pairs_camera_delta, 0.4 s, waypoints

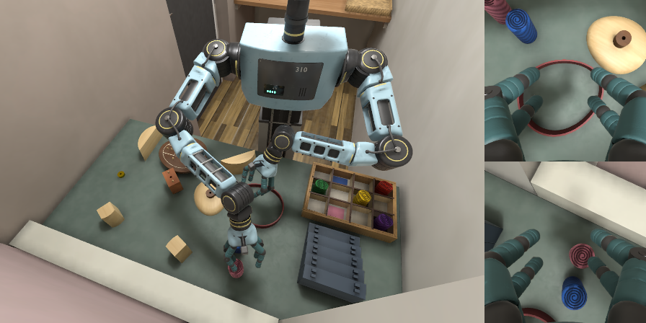R 10 298 716, 10 92 38, -99 13 -5, 53, tips 19 -35 131, 19 35 131, -19 35 131, -19 -35 131. L 40 89 860, -40 74 54, -57 -66 48, 53, tips 19 35 131, 19 -35 131, -19 -35 131, -19 35 131. Base. Camera 1769, -3 -57 -82

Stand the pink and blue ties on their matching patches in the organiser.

R: position x=+1 y=-1 z=+0 rotation rx=+0.0 ry=-0.1 rz=+0.1 grip=+1 thumb thumb_x=+0 thumb_y=-1 thumb_z=+0 index index_x=+0 index_y=+0 index_z=+0 middle middle_x=+0 middle_y=+0 middle_z=-1 ring ring_x=+0 ring_y=+0 ring_z=-1 | L: position x=+1 y=+0 z=+0 rotation rx=+0.0 ry=-0.1 rz=+0.1 grip=+1 thumb thumb_x=+0 thumb_y=+0 thumb_z=+0 index index_x=+0 index_y=+0 index_z=+0 middle middle_x=+0 middle_y=-1 middle_z=+0 ring ring_x=+0 ring_y=+0 ring_z=+0 | base forward=+5 left=-4 turn_left=-2.7
